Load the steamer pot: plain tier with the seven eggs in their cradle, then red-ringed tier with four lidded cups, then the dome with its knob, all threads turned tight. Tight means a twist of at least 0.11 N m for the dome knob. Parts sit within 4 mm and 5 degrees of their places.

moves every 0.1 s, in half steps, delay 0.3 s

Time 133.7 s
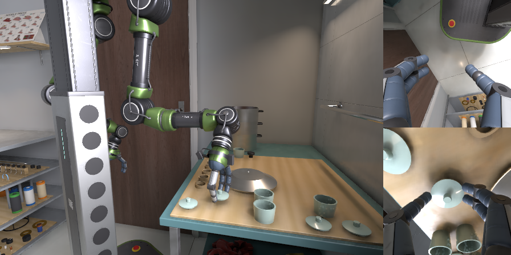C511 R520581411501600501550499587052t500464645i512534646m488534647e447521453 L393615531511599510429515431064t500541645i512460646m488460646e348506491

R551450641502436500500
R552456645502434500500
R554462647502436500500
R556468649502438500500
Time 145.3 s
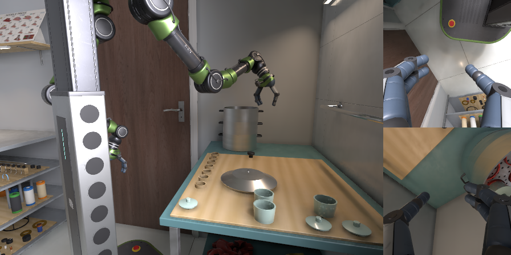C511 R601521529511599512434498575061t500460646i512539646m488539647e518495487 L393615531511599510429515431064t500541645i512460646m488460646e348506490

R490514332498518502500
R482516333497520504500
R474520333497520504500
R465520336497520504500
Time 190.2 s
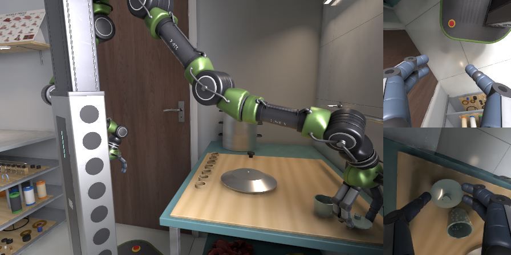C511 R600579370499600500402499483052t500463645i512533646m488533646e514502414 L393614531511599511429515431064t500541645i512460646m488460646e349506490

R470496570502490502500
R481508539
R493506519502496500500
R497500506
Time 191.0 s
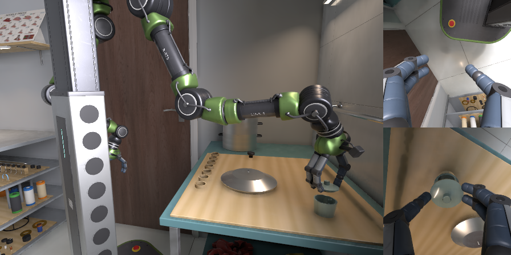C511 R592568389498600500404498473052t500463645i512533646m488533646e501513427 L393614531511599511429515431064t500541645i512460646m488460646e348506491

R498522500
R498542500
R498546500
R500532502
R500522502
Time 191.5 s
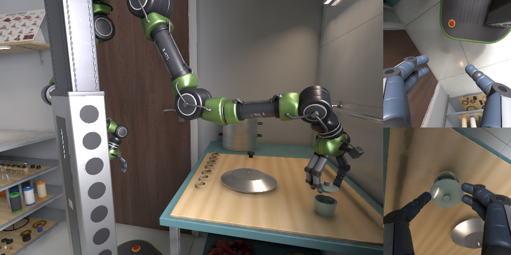C511 R592569389499600500404499473052t500463645i512533646m488533646e500513427 L393615531511599510429515431064t500541645i512460646m488460646e348506490

R498520502
R498514502
hold
hold
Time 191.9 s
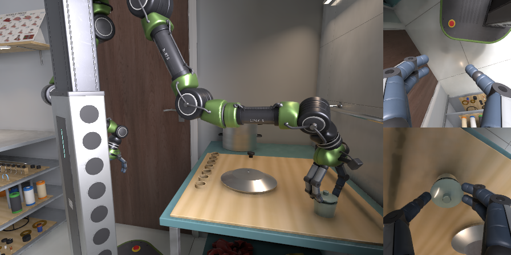C511 R592576389498600500404498473052t500463645i512533646m488533646e501513427 L393614531511599510429515431064t500541645i512460646m488460646e348506490

hold
Rt500503500i500498500m500497500
Rt500501500i500499500m500499500
Rt500498500i500502500m500502500
R498500500t500497500i500503500m500503500
R500512500t500496500i500504500m500504500
R502524498500500498500
R502524500t500499500i500504500m500503500
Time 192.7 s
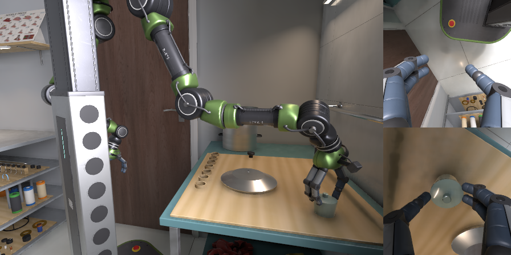C511 R592577389499600500404499473054t500462645i512533647m488534646e501513427 L393615531511599510429515431064t500541645i512460646m488460646e348506491

R500512500
R498502502500500498500m500502500
hold
hold
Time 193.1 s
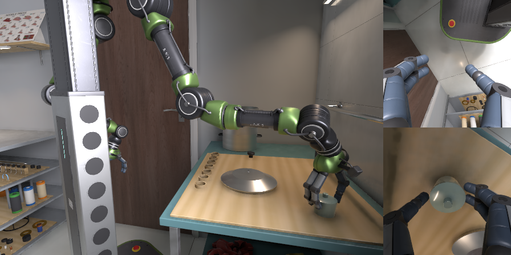C511 R592581389499600500404499473061t500459645i512538647m488538646e502512426 L393614531511599510429515431064t500541645i512460646m488460646e348506490

Rt500504500i500496500m500496500
Rt500505500i500495500m500495500
Rt500505500i500495500
Rt500505500i500495500m500495500
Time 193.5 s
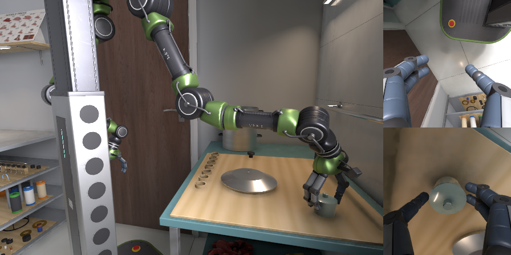C511 R592581389500600501404500473062t500459645i512539647m488539646e501513426 L393615531511599510429515431064t500541645i512460646m488460646e348506490

Rt500505500i500495500m500495500
Rt500505500i500495500m500495500
Rt500499500i500499500m500501500
Rt500505499i500497499m500496499
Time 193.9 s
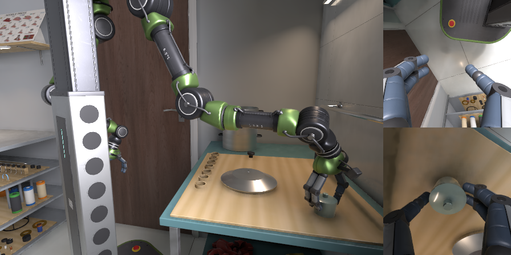C511 R592581389500600501404500473052t500464645i512534647m488534646e501513426 L393615531511599510429515431064t500541645i512460646m488460646e348506490

Rt500510498i500493499m500492499
Rt500514497i500490498m500489498
R500494502
R497472508500498500500t500513497i500490498m500489498
R495446517500496500500
R490420547500488500500i500489498
R486406581500480500500m500488498
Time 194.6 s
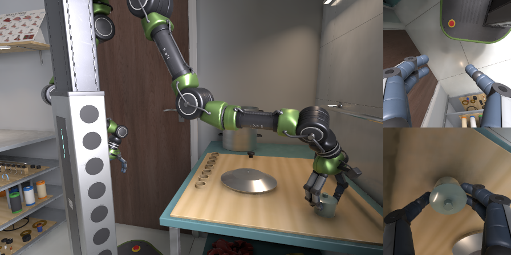C511 R592581389500600501404500473048t500467645i512531646m488533646e501513426 L393615531511599510429515431064t500541645i512460646m488460646e348506490

R479404612500470500500
R478406632500466500500
R474412642500462500500
R475418648500458500500
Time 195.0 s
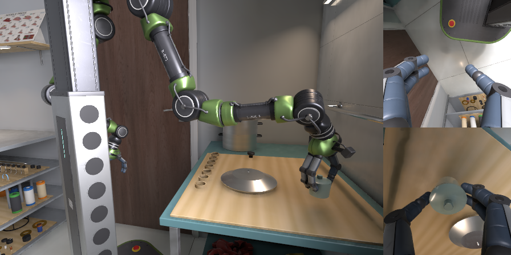C511 R591568398500600500406500466047t500467645i512531646m488533646e498515430 L393614531511599511429515431064t500541645i512460646m488460646e348506490

R473424650502456502500
R472428653502454502500
R472432655502452502500
R472434655502450500500
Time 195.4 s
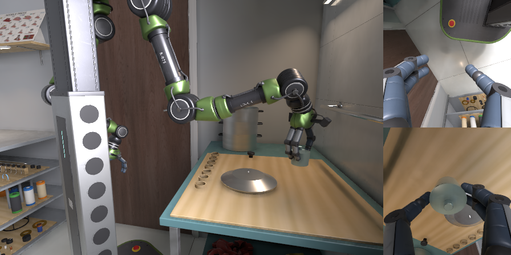C511 R587553422501600499416500445047t500467645i512531646m488533646e493518438 L393615531511599510429515431064t500541645i512460646m488460646e348506491

R471438657502450500500
R471438657502450500500
R473440660502448502500
R473442660502448502500
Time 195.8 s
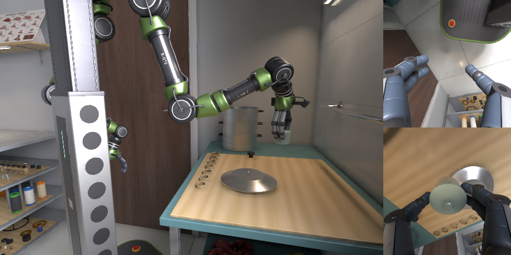C511 R582541451500600499438500422047t500467645i512531646m488533646e492519445 L393615531511599510429515431064t500541645i512460646m488460646e348506491

R473446660502448502500
R471448661502448500500
R473448662502448500500
R471450661502450500500
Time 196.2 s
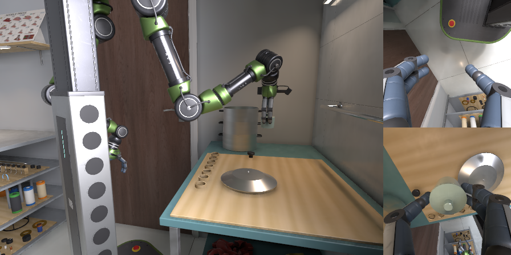C511 R578532474500600499460499408047t500467645i512531646m488533646e495518450 L393615531511599510429515431064t500541645i512460646m488460646e348506491

R471454661502450500500
R470456663502452500500
R470460663502454500500
R470462663502454500500
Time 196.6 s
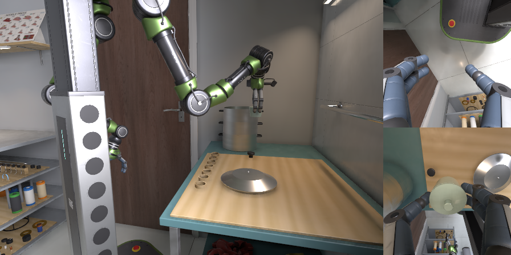C511 R573524502500600499489499401047t500467645i512531646m488533646e502514459 L393615531511599510429515431064t500541645i512460646m488460646e348506491

R470468663502456500500
R471474661502458500500
R471484659502460500500
R470496651502464500500
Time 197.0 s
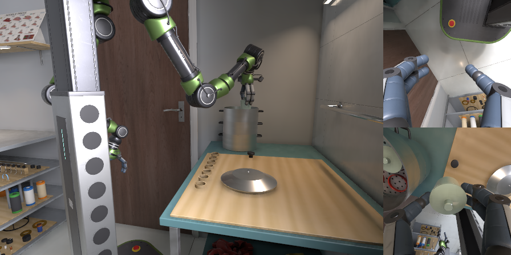C511 R569517530500600499517499401047t500467645i512531646m488533646e508508473 L393615531511599510429515431064t500541645i512460646m488460646e348506491

R475518626502470500500
R482540592502478500500
R489566551
R496582522
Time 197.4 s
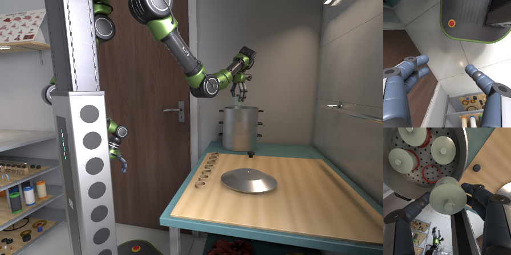C511 R563516560499600499541499409047t500467645i512531646m488533646e513496491 L393615531511599510429515431064t500541645i512460646m488460646e348506491

R498586502
R501572496
R501546496
R498522498500500498500
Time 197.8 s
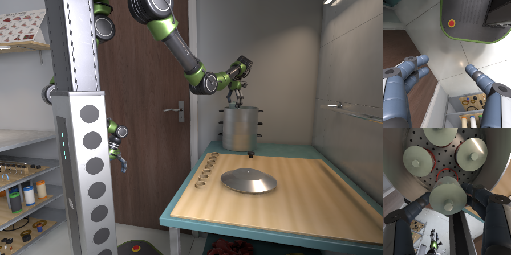C511 R562529567499600499546500411047t500467645i512531646m488533646e511496493 L393615531511599510429515431064t500541645i512460646m488460646e348506490

hold
hold
hold
hold
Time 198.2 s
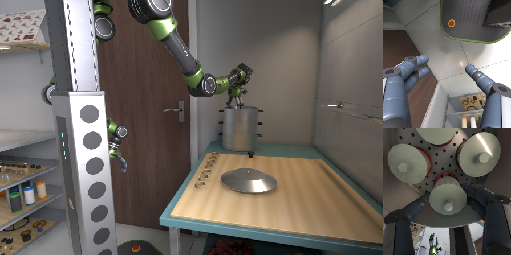C511 R562535566500600500546500411047t500467645i512531646m488533646e510498492 L393615531511599510429515431064t500541645i512460646m488460646e348506490

hold
R500496498
R501496496
hold
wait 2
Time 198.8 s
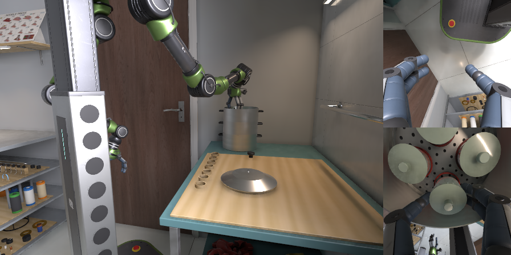C511 R562535566500600500546500411047t500467645i512531646m488533646e510498492 L393615531511599510429515431064t500541645i512460646m488460646e348506490

R496502499
R496510501498500502500
R496518501
R496524501
R498526500
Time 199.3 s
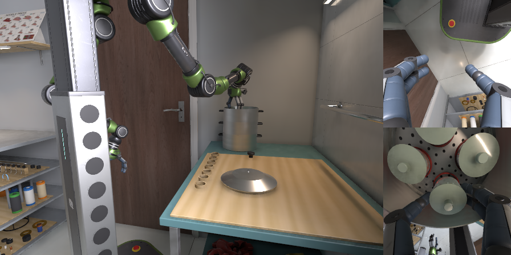C511 R562535566500600500546500411047t500467645i512531646m488533646e510498492 L393615531511599510429515431064t500541645i512460646m488460646e348506490

R498524500
R498516498
hold
hold
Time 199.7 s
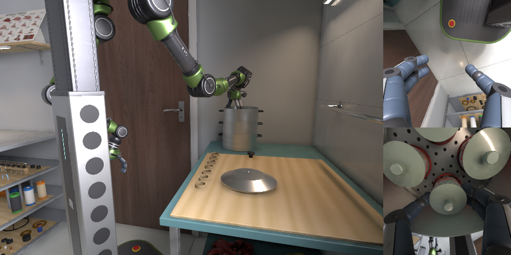C511 R562540567499600498546499411047t500467645i512531646m488533646e510498492 L393615531511599510429515431064t500541645i512460646m488460646e348506490

hold
Rt500506499i500495499m500494499
Rt500499500i500499500m500499500
Rt500499500i500502500m500502500
R498494498t500498500i500503500m500503500
R498476500t500497500i500504500m500504500
R498454500t500495500i500506500m500505500
R500426500m500503500
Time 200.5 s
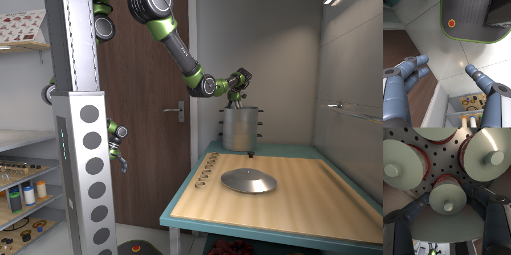C511 R562541567499600499546499411051t500465645i512533647m488534647e510498492 L393615531511599510429515431064t500541645i512460646m488460646e348506490

R498412498m500502500
R498416498t500499501
R498434498
R498460498
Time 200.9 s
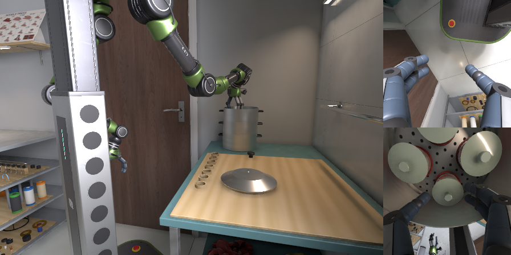C511 R562531567499600499546499411060t500460645i512538647m488538647e511497493 L393615531511599510429515431064t500541645i512460646m488460646e348506490

hold
hold
hold
hold
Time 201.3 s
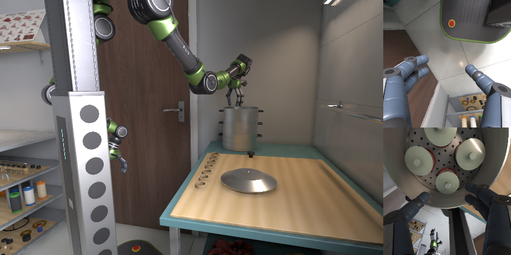C511 R562522567499600499546499411061t500460646i512539646m488539647e512495494 L393615531511599510429515431064t500541645i512460646m488460646e348506490

R498492500e502490500 L498492498e500492500
R498478500e502478500 L498478498e500480500
R498460500e502462502 L498460500e500462500
R498444498e502450502 L500446500e498452498
R498436498e502444502 L500438500e498446498
R498436498e502444502 L500438498e498444498
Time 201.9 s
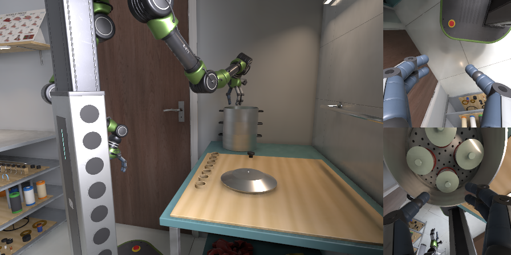C511 R562519567499600499546499411061t500460646i512539646m488539647e512492494 L393611531511599510429515431064t500541645i512460646m488460646e348503490

R498442498e502444500 L498444498e500446500
R498444498e502444500 L498446498e500446500
R500444498e502444500 L498446500e500446500
R500448498e500446500 L498446500e502448500
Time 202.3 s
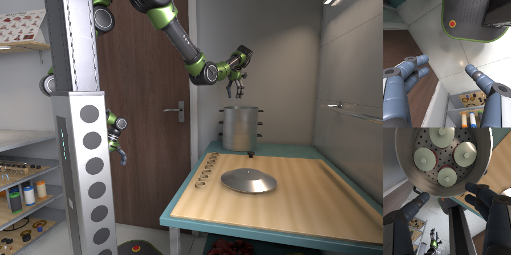C511 R562509567499600499546499411061t500460646i512539646m488539647e513482495 L393601531511599510429515431064t500541645i512460646m488460646e348493490

R498446498e500446500 L498448498e500448500
R498448500e500448500 L498448498e500448500
R498448500e500448500 L498450498e502450502
R498460500e498450498 L498460500e505454505
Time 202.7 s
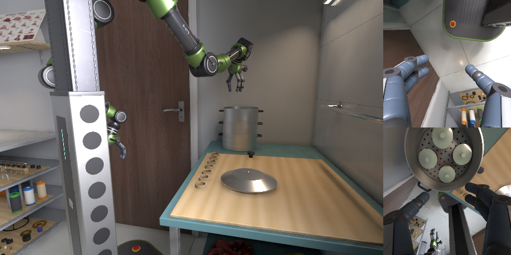C511 R562501567499600499546499411061t500460646i512539646m488539647e513475495 L393593531511599510429515431064t500541645i512460646m488460646e348486490

R498474498e498466498 L498476500e505468505
hold
hold
hold
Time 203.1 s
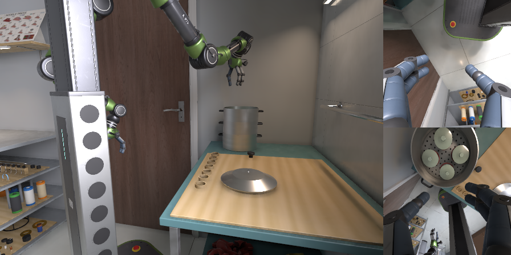C511 R562493567499600499546499411061t500460646i512539646m488539647e513466495 L393585531510599510429515431064t500541645i512460646m488460646e348478490

hold
hold
B503505494
B508514482
B516527466
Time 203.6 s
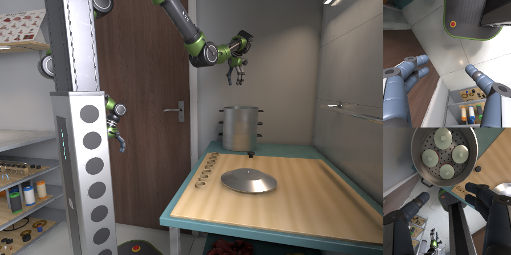C511 R562492567499600499546499411061t500460646i512539646m488539647e512465494 L393585531511599510429515431064t500541645i512460646m488460646e348476490

L499502506 B523538452
B529547440
B533552433
B535554429
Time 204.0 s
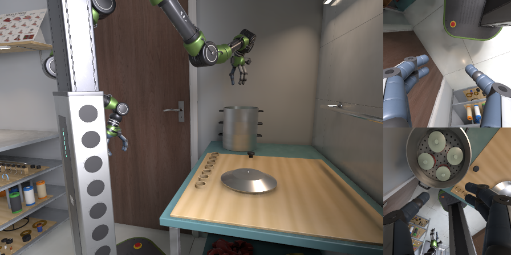C511 R566492563499600499540500408061t500460646i512539646m488539647e512464496 L395584539511599510424515436064t500541645i512460646m488460646e348476499

B535554429
B532550433
B528544442
B522535453
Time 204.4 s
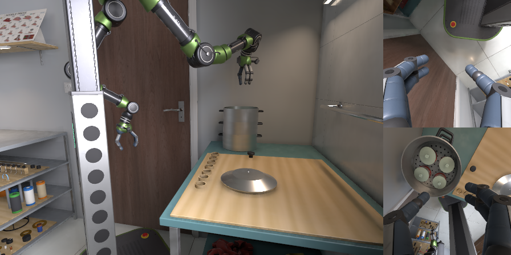C511 R576492559499600499522499402061t500460646i512539646m488539647e510464501 L404585568513599507414515452064t500541645i512460646m488460646e350476535

B516525467
B508513483
hold
hold
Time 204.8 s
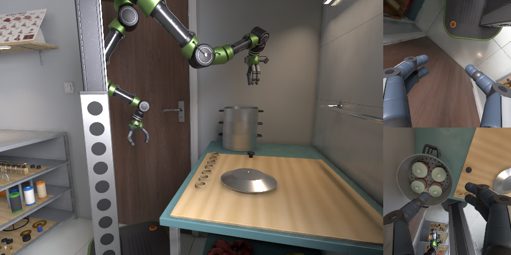C511 R584492552499600499507499400061t500460646i512539646m488539647e510465505 L415585588514599505407515466064t500541645i512460646m488460646e357476566

hold
hold
hold
hold
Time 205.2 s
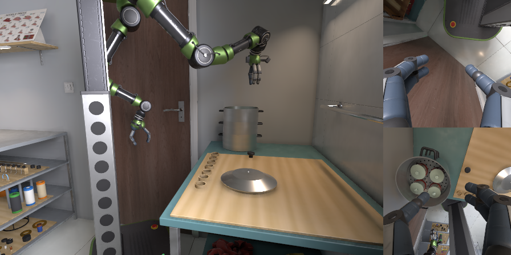C511 R585492550499600499505499400061t500460646i512539646m488539647e509465506 L416585589514599505407515467064t500541645i512460646m488460646e358476572

hold
hold
hold
hold
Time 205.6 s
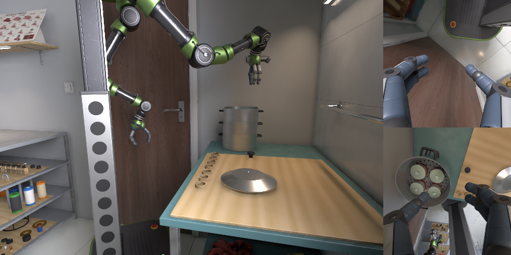C511 R585492551499600499505499400061t500460646i512539646m488539647e510464506 L417585590514599505407515467064t500541645i512460646m488460646e359476571

hold
hold
R495500497502492483500t500505500i500495500m500495500
R492502494503484466500
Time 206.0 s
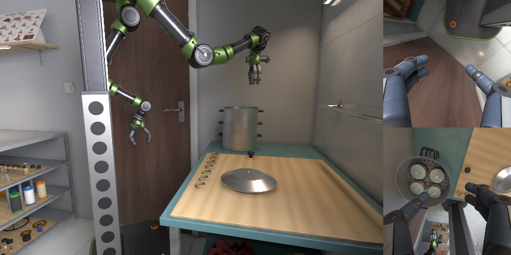C511 R585492551499600499505499400061t500460646i512539646m488539647e510465506 L417585589514599505407515467064t500541645i512460646m488460646e359476571

R486512487500472448500t500505500i500495500m500495500
R485520483498464438500t500503499i500498500m500498500
R484530479492456434500t500507498i500495499m500495499
R486538479488452433500t500501500i500499500m500499500
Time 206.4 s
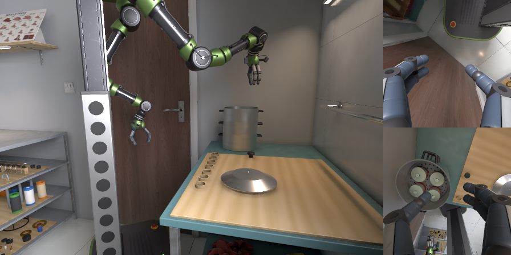C511 R585493550510599500510499401054t500464646i512535647m488535647e507467505 L417585590514599505407515467064t500541645i512460646m488460646e359476571

R487542476481448437500
R487546476477448438500t500497501
R487548476474446441500
R487550476470446444500
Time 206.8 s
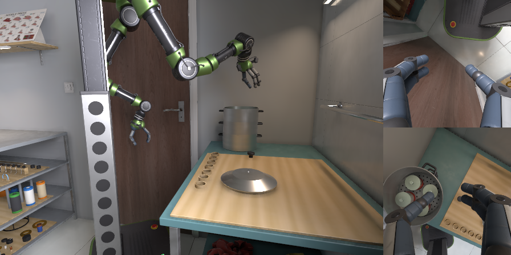C511 R583498547547588504533487407046t500468645i512532646m488532646e492479501 L417585589514599505407515467064t500541645i512460646m488460646e359476571

R487550475467444447500
R489550474463444448500
R489552474460442451500
R491552473458442453500
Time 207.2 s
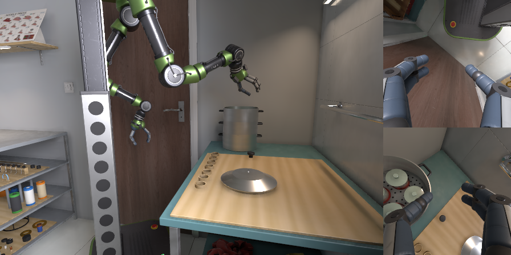C511 R582506543572569510551458425049t500466646i512533647m488533647e476487495 L417585590514599505407515467064t500541645i512460646m488460646e359476571

R491552473457442456500
R491552473456442458500
R491552475454440461500
R491552475453440463500
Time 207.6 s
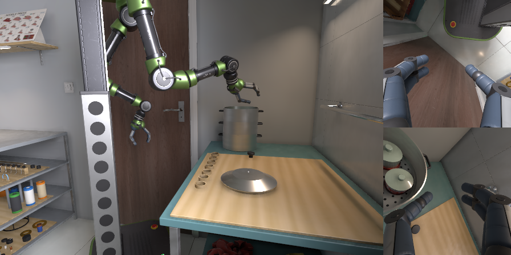C511 R581515538584548526554425461049t500466646i512533647m488533647e464491489 L417585589514599505407515467064t500541645i512460646m488460646e359476571

R493552473453440465500
R493550475452440467500
R495548474450440468500
R493548475449440470500
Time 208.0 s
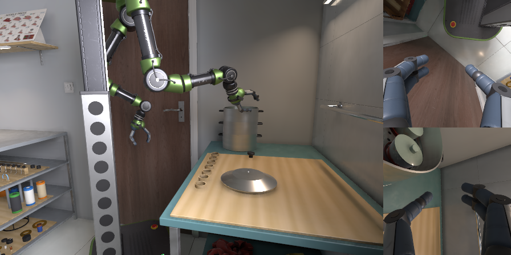C511 R580523535582539542544410497049t500466646i512533647m488533647e460491487 L417585589514599505407515467064t500541645i512460646m488460646e359476571

R494548477449438472500
R496546476450438474500
R496546478448438477500
R496544478447438479500
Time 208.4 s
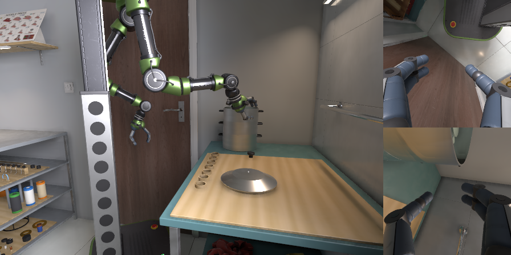C511 R579532531571539559520409536049t500466646i512533647m488533647e459492486 L417585589514599505407515467064t500541645i512460646m488460646e359476571

R496542478447438479500
R497542480447436481500
R497542480448436483500
R497540482448436485500
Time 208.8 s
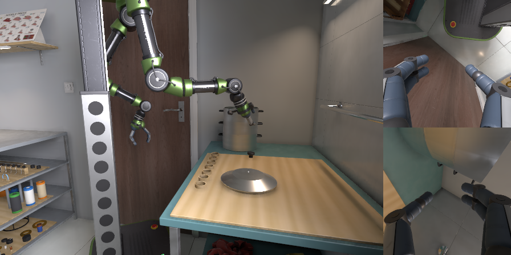C511 R578540528553550569489424564049t500466646i512533647m488533647e462491486 L417585589514599505407515467064t500541645i512460646m488460646e359476571

R495540483446436485500
R498540484447436487500
R496540485447436487500
R496540485447436489500
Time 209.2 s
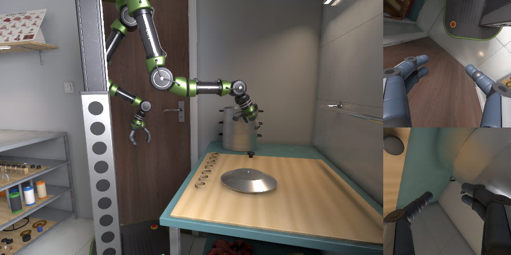C511 R578548524533567567456448573049t500466646i512533647m488533647e466490487 L417585589514599505407515467064t500541645i512460646m488460646e359476571

R494540487446434492500
R496540486447434494500
R497540488447434496500
R496540486448434498500
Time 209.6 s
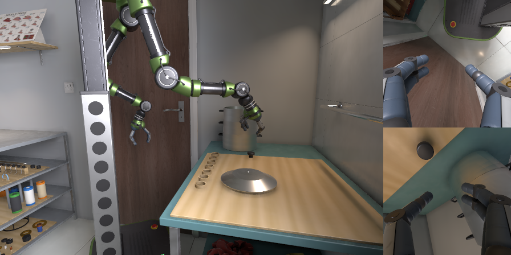C511 R577556521512586549423477560049t500466646i512533647m488533647e473489488 L417585589514599505407515467064t500541645i512460646m488460646e359476571

R495540489450436499500
R495540489451438501500
R496538493460448505500
R498530494469460506500
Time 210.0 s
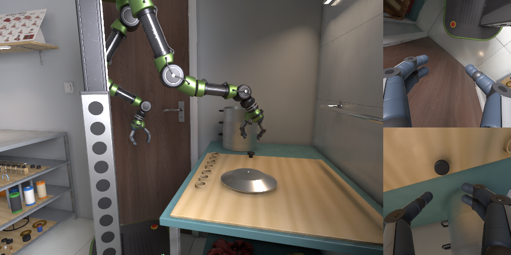C511 R576564518499597523405493530049t500466646i512533647m488533647e478487491 L417585589514599505407515467064t500541645i512460646m488460646e359476571

R497518497483478505500
R498508499
hold
hold
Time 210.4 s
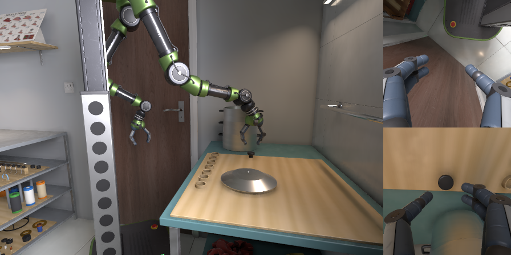C511 R576569517493600502400493507049t500466646i512533647m488533647e483485494 L417585589514599505407515467064t500541645i512460646m488460646e359476571

hold
R499512498500500500500
R501528498
R501544498
R499552498
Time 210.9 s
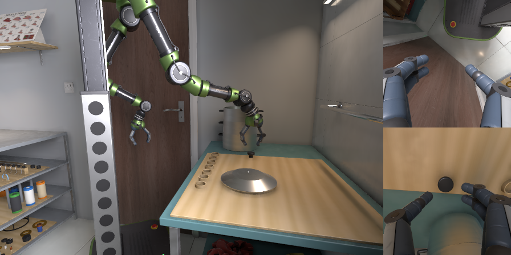C511 R575570517493600500400493505049t500466646i512533647m488533647e484484494 L417585589514599505407515467064t500541645i512460646m488460646e359476571

R498552499
R498544501
R498528499
hold
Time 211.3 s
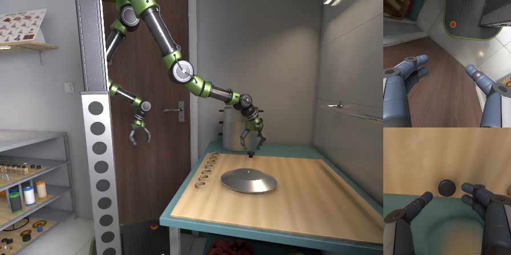C511 R576577516493600500400493504049t500466646i512533647m488533647e488482495 L417585589514599505407515467064t500541645i512460646m488460646e359476571

hold
hold
R498498501t500504500i500496500m500496500
Rt500505500i500495500m500495500
